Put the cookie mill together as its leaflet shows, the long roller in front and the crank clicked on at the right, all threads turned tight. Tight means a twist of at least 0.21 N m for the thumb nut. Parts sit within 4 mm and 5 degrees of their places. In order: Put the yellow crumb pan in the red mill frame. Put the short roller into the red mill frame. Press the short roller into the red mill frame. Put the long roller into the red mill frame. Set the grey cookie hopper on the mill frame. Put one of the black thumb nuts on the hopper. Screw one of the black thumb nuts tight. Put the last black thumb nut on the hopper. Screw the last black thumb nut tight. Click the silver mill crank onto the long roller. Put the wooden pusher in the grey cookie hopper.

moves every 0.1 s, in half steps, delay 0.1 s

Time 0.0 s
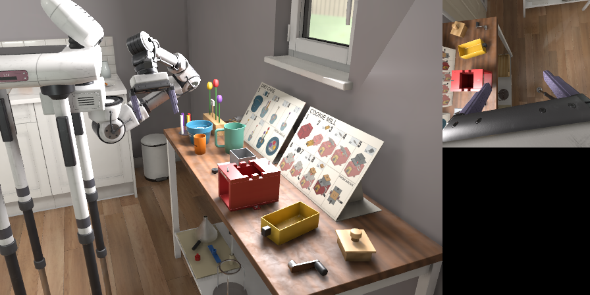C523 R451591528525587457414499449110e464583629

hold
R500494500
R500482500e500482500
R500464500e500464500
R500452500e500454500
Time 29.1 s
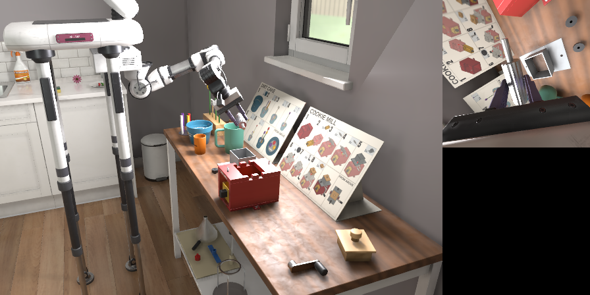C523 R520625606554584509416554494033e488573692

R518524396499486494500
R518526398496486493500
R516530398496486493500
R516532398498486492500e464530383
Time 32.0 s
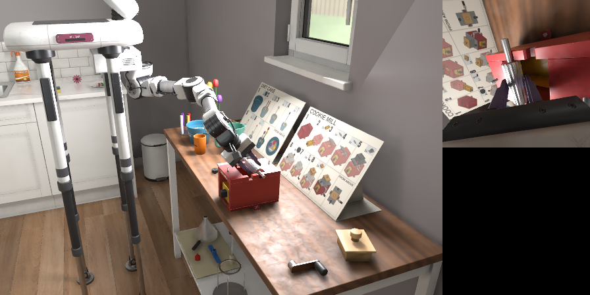C523 R528651555560578521427563473033e472597631

R502504502
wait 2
R502506502500500502510
R502506502500500502506
hold
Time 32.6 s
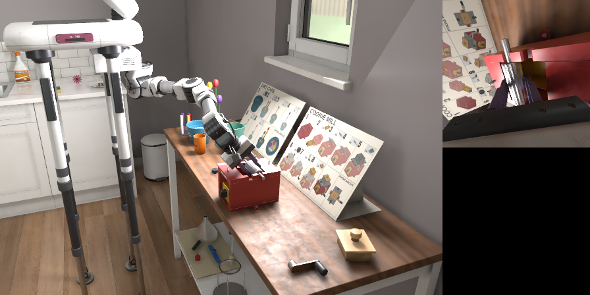C523 R528652555560577521428563473033e472597630

hold
hold
hold
hold
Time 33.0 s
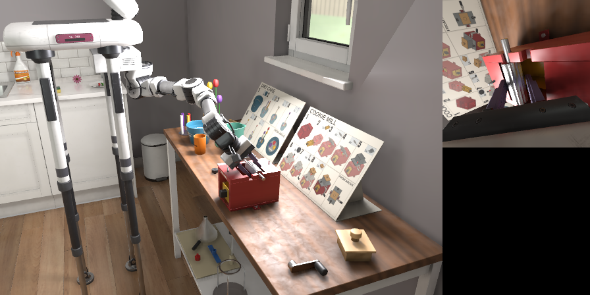C523 R528652555560577521427563473039e472597630

hold
R494482499
R483456496
R474432492
R475422497498498500500
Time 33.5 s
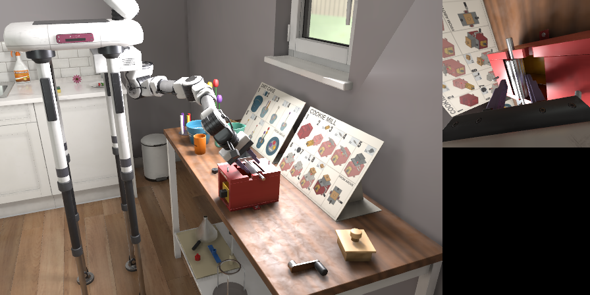C523 R525644554559578521427563473039e471592631

R487434534492494502500
R500454576486490503488
R509472605482488504500
R510484610481488506500
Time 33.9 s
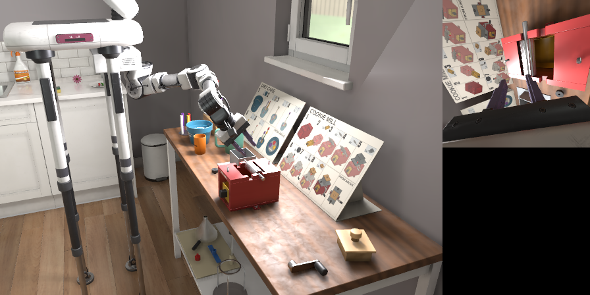C523 R524633564558580518428560465039e477585640

R511490612481486506500
R513490612483486506500
R513490612483486506500
R511490612481486506500
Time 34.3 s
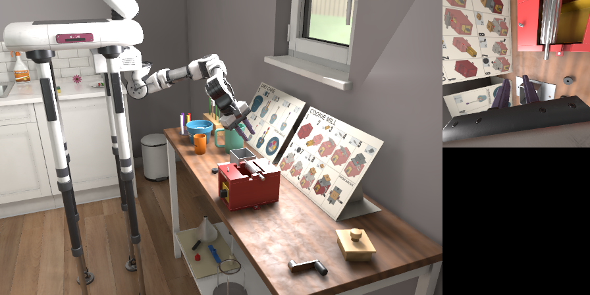C523 R526630590553584511431550449027e489578675

R508490611481486506500e510500629
R508490611481484506500
R508494611481484506500
R507494613479484507500
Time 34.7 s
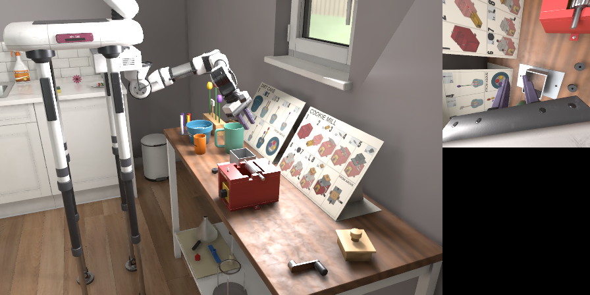C523 R528628614549587504435539435027e489578702

R504494612479484507500
R504494610481484508500
R502496610479484509500
R500496611479484509500
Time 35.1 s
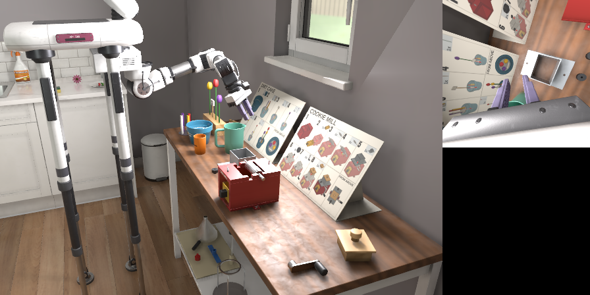C523 R529627638544590495442525423027e481582729

R498496609480482511500
R496496610480482511500e440542597
R493498608478482511500
R492500610478482511500
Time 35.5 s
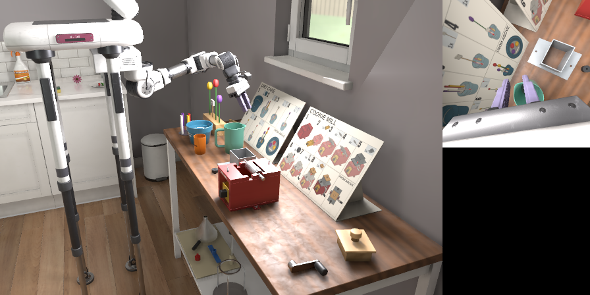C523 R528626658540591487450510414027e472587746

R491502608478480513500
R489502609479480515500
R489504609477480515500
R489506607477478515500
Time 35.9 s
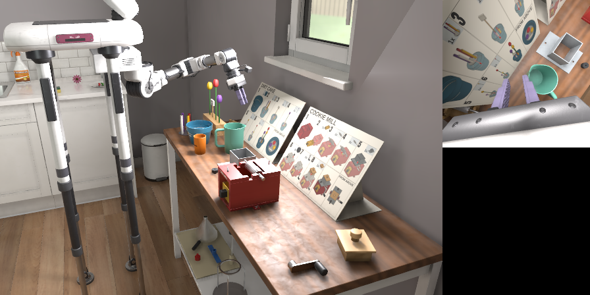C523 R526626685532591475465487407027e451600766

R490510605477476517500
R490512601476476520500
R491516596476478520500e447544522
R491516590478478519500e456538516
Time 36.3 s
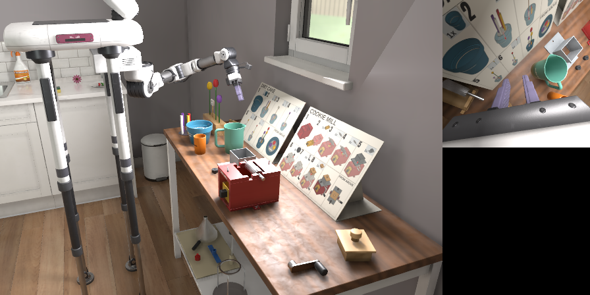C523 R524629707525590464484467407027e437609773

R490520582478478521500e460530513
R490522574479478523500e467528509
R491524570479478523500
R492528563479478523500
